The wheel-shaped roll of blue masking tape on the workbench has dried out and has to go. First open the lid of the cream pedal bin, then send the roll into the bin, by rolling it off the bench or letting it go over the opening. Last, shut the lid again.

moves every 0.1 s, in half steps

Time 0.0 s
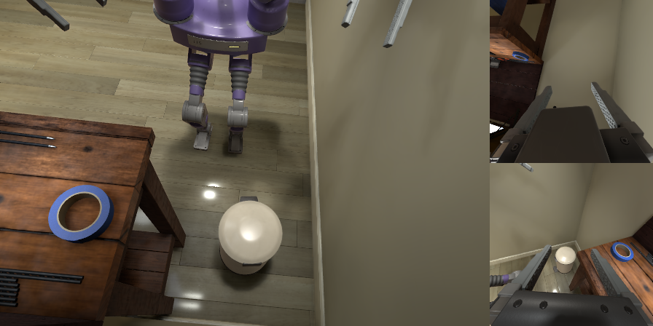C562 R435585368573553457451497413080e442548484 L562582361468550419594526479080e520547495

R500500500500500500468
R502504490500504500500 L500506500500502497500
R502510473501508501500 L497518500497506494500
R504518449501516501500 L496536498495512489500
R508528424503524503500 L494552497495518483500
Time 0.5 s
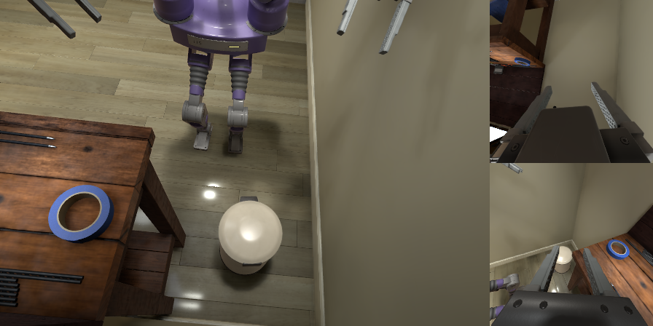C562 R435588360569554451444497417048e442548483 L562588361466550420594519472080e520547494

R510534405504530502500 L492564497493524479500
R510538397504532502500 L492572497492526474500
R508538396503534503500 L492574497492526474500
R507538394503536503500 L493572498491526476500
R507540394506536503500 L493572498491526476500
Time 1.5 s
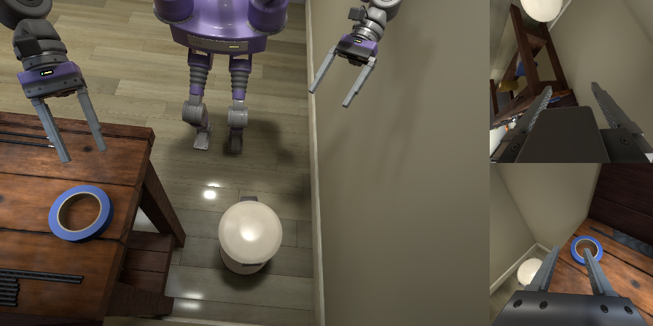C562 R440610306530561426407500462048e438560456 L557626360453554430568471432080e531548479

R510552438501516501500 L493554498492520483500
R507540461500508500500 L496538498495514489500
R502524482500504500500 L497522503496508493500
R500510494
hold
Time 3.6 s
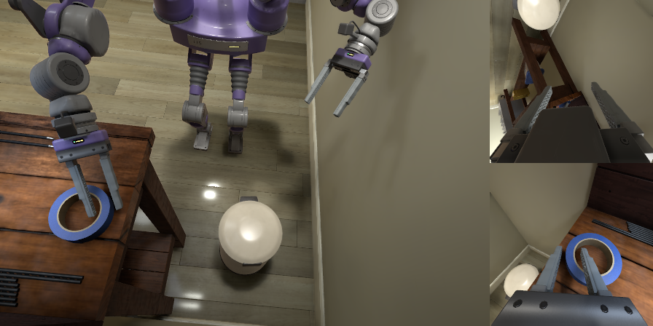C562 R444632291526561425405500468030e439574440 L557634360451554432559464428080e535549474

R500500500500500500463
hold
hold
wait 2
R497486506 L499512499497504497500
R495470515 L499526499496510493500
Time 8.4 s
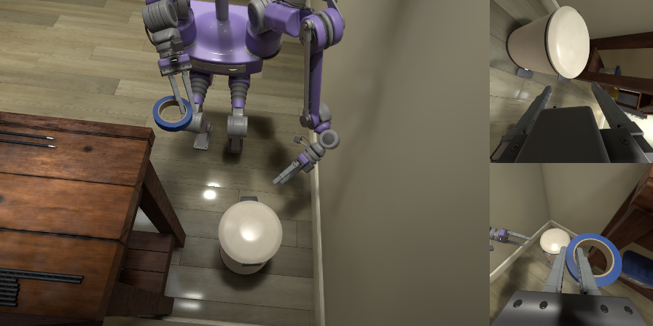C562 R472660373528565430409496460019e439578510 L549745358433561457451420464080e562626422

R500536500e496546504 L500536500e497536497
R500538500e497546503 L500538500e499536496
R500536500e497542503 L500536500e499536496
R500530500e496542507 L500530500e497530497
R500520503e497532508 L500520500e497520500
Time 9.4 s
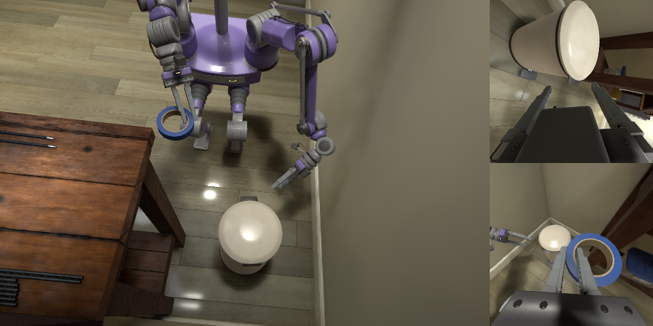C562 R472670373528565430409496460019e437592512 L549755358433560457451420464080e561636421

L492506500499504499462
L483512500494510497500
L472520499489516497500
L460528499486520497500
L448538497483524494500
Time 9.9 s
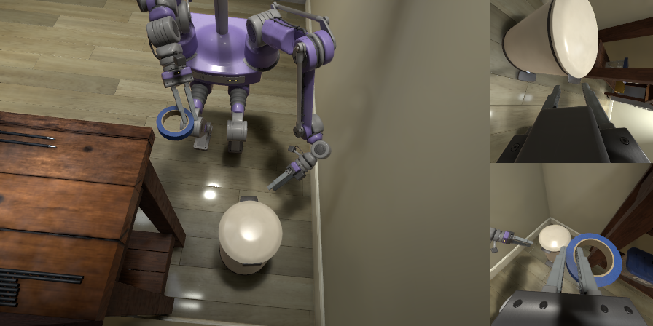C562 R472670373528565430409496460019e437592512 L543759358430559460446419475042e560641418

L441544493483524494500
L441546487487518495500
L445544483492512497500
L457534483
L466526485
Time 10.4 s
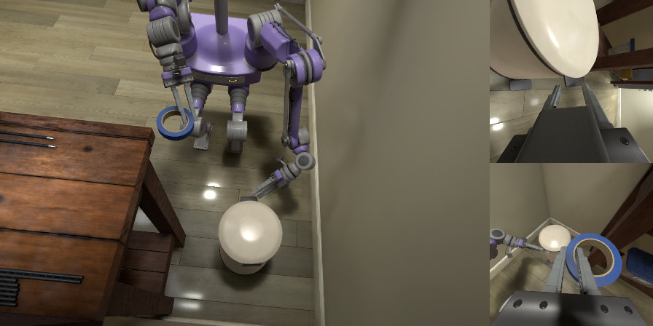C562 R472670373528565430409496460019e437592512 L528770355426558464441420492042e555651412

L475520488
L480516488
L489508494
hold
L500500500
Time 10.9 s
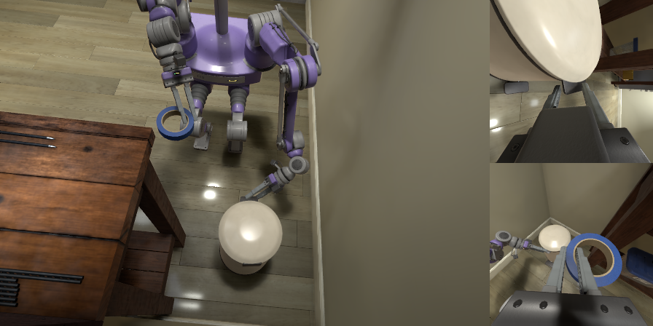C562 R472670373528565430409496460019e437592512 L524774353427558464441420492042e553654411

hold
R501502499
R509514497500498500500 L500490500
R516530493 L501478499501498501500
R527552488500496500500 L502462496506492503500
R539572483499496501500 L500446492511486503500
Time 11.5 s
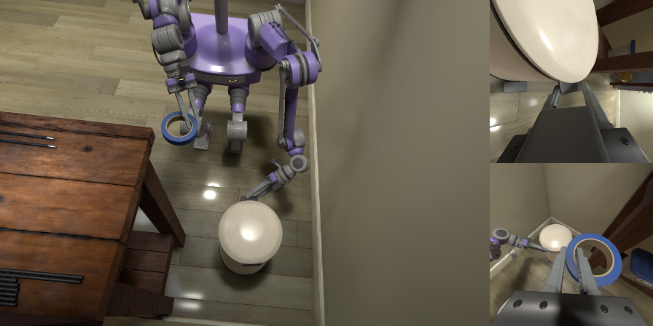C562 R476677371530565430409497458019e438591506 L524769352427558464442419489042e552650412

R547584480499494501500 L500426483515480505500
R551588479501494501500 L501410475518476508500
R552590476501494501500 L501404466520474509500
R552588473501494501500 L502404459520474509500
R552586470500494500500 L503408451520472509500
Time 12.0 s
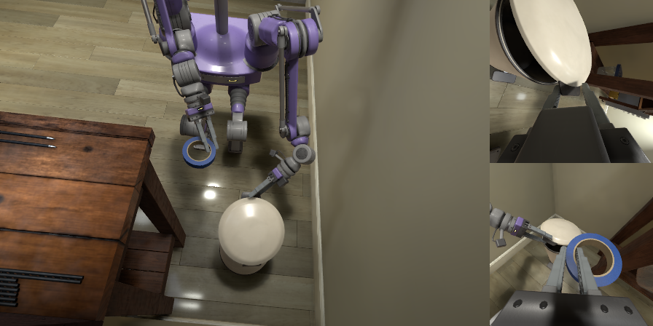C562 R489700365533565431411495454019e443593478 L525746345432561459452421463042e547629421

R553584466500494500500 L503412442520472509500
R553584463500494503500 L502418432518472510500
R555582462500494503500 L501426425520472512500
R556578458500492500500 L501436419520470512500
R556576455499494499500 L499444415518470510500
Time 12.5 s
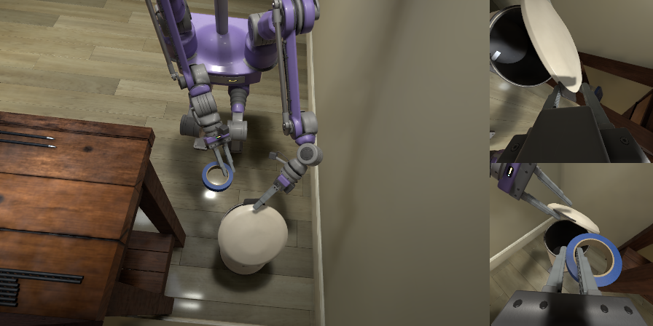C562 R504723354536564433414494449019e454607450 L526725327438564454471427438042e542619428

R556576452499494499500 L499452412517472512500
R556574449499494501500 L501460411517472512500
R555570445499494501500 L502468410517470512500
R557568443499494499500 L502474410515470510500
R560566441499494499500 L505480412514472512500
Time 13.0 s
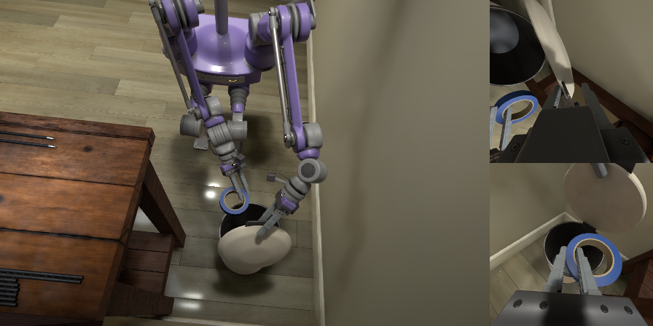C562 R519743340540563434417494444019e465627432 L526714303445567449497438422042e541624424

R558562439497494500500 L506484420514472512500
R554558441497494500500 L506490434511476509500
R548552446497496497500 L504494446507482507500
R538540459499498499500 L505496459506486506500
R526526472 L504498469504490504500
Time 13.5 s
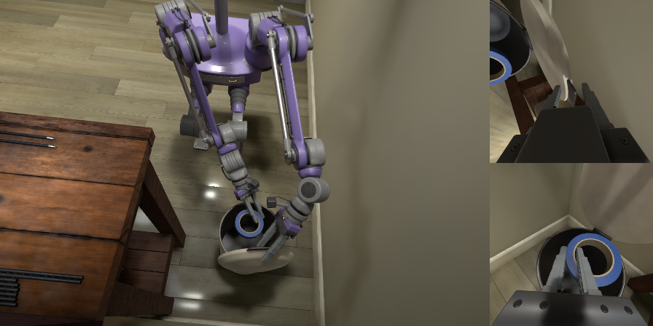C562 R533758325544562434420494441019e473647423 L527712286450568446517447417042e541635417

R512512486500498500500 L503498483503494503500
hold
R499500501
L500500500
R500500500500500500536
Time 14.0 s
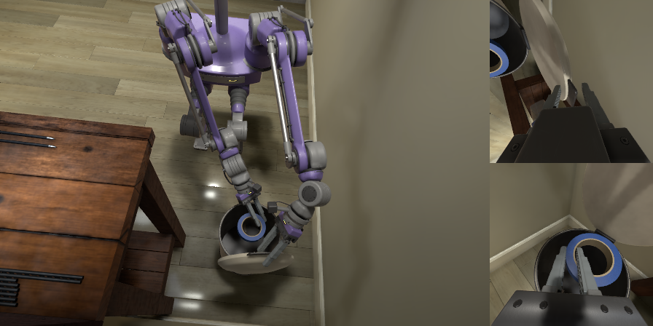C562 R534760323544562435420494440019e473649422 L527712284451568446520448417042e542637415

hold
hold
hold
hold
hold
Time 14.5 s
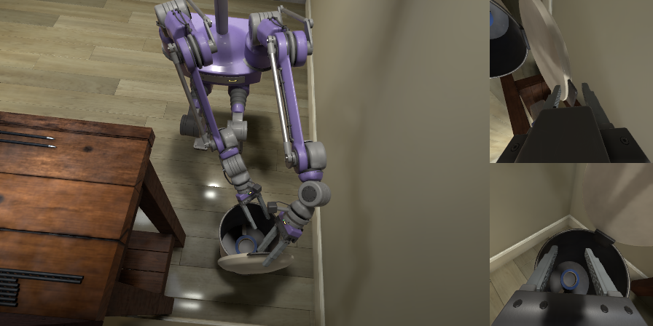C562 R534760323544562435420494440055e473649422 L527712284451568446520448417042e542637415

hold
hold
R491490511500502500525 L498500513497504497500
R480478522 L496502528494508497500
R465462539500502500500 L495502544492514494500
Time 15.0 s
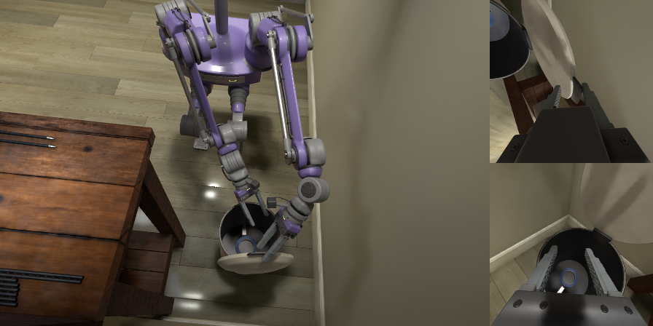C562 R531756327544561434420494441063e472646423 L527712288450567446516446418043e541634417

R452450551501504501500 L494506555490518493500
R445440561503506503500 L493512571488524490500
R440436562503506503500 L494518583485528490500
R440432559503506500500 L493524589483530488500
R442430558503506500500 L496528589483530488500
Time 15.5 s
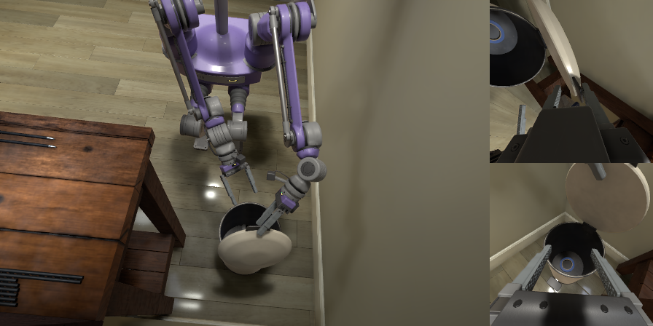C562 R516739343540563434417494445080e464625433 L525716309444565449491434426042e541623425

R445432555501506501500 L498532588483528488500
R451436547501504501500 L499540586483528488500
R462450533500504500500 L498548585483530488500
R473468521 L498556582482530490500
R487484510500502500500 L499566578482528490500
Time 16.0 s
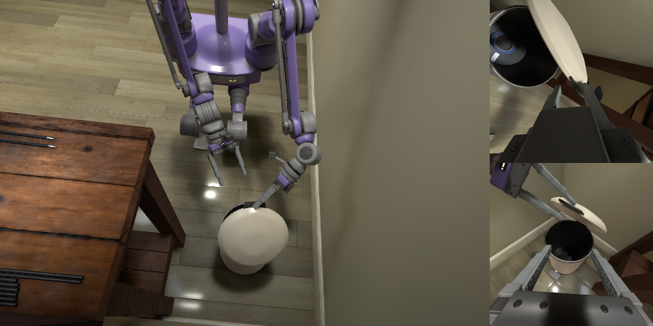C562 R506726353537564433415494448080e456609446 L525729332437562453467424444042e543619428

L497572572483528491500
L497580564483528491500
L497586558480528491500
L496592548480528491500
R500500500 L495594541480528491500
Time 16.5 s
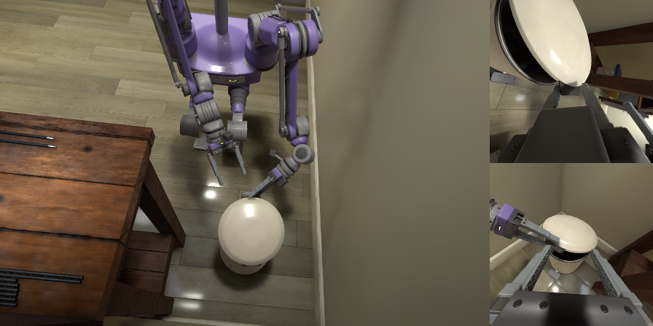C562 R506726353537564433415494448080e456609447 L524752347431559459449419470042e548632419

L498592532482526492500
L498584524485524493500
L498564516487518493500
L500544508490512496500
L498524504496506498500
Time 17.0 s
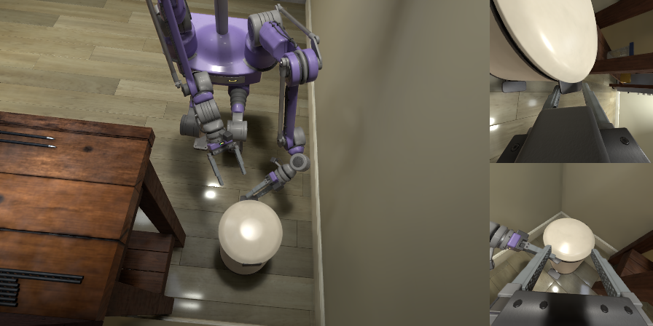C562 R506726353537564433415494448080e456609447 L524769352427557463442419490042e552650412

L499512501499504499500
L499506501
L500506500499502499500
L500508500
L500508500499502501500
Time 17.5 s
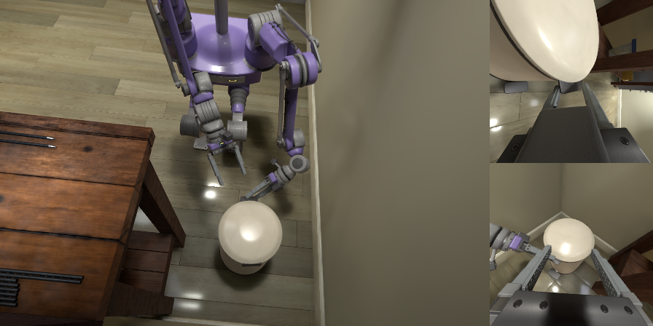C562 R506726353537564433415494448080e456609447 L524772353427558464441420491042e552652411

L500506500
L500508500
L500510500
L500510500
hold
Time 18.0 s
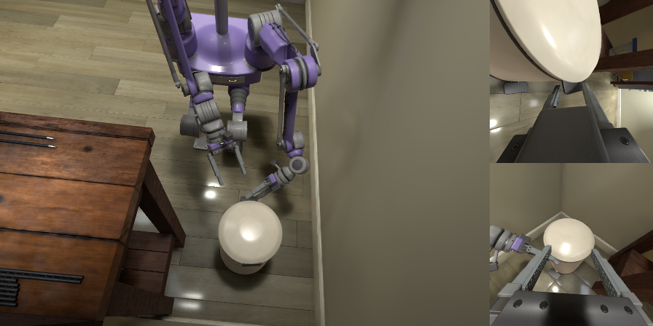C562 R506726353537564433415494448080e456609447 L524774353426557464441419492042e553655411

L500502500
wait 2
L513490505
L527478513
L539460529
L544446544499500499538
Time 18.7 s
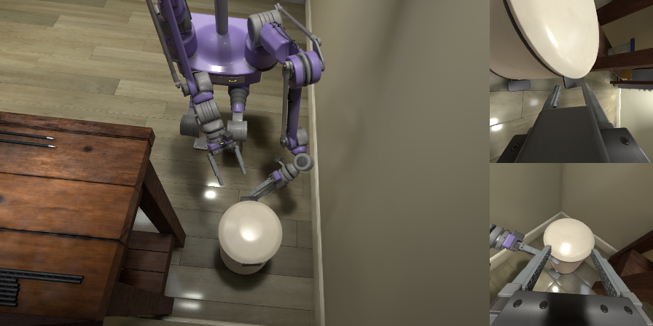C562 R506726353537564433415494448080e456609447 L529769356426557464441419492042e555650413

L531436556
L508436561
L499448551
L499466534
L500484517
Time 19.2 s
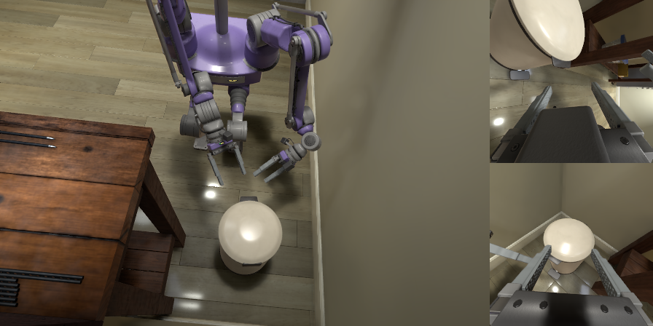C562 R506726353537564433415494448080e456609447 L533755369427558464441420492080e557635420

hold
hold
hold
hold
hold
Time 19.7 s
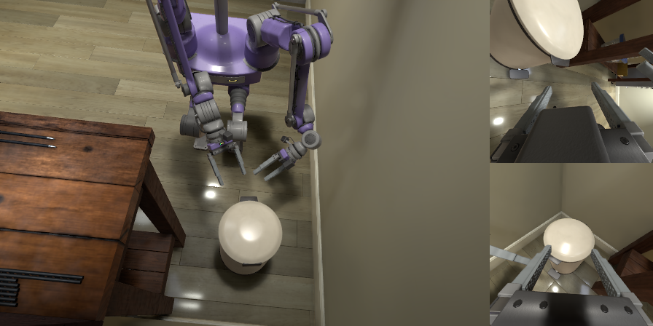C562 R506726353537564433415494448080e456609447 L533754370427557464441420492080e557635420

hold
hold
hold
hold
hold
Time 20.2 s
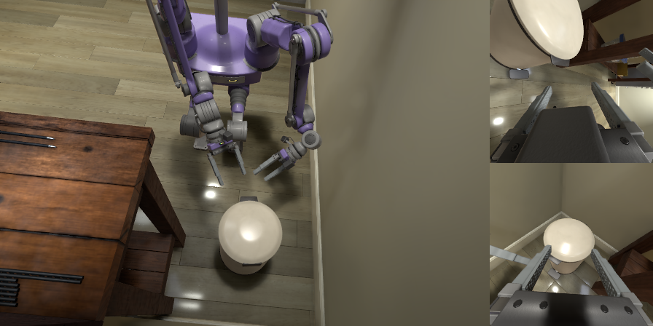C562 R506726353537564433415494448080e456609447 L533754370427557464441420492080e557635420

done
